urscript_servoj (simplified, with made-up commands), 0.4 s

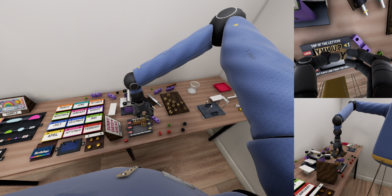R joints 103 0 -116 118 -70 -1 -74, 527 104 91, 6 -13 -99, 15 -98 14, 12, tips 0 -18 158, 15 16 160, -15 16 160. Torso joints 807. Base. Camera 135 12 754, 66 12 -74, 18 -98 0
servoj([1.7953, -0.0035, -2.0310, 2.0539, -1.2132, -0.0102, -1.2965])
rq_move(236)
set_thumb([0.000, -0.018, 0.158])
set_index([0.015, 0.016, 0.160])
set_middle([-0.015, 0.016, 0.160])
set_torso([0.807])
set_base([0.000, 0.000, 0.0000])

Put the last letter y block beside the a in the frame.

servoj([1.7690, -0.1148, -2.0330, 2.0593, -1.2213, -0.0233, -1.4098])
rq_move(255)
set_thumb([0.000, -0.015, 0.157])
set_index([0.015, 0.015, 0.159])
set_middle([-0.015, 0.013, 0.159])
set_base([0.000, 0.000, -0.0006])
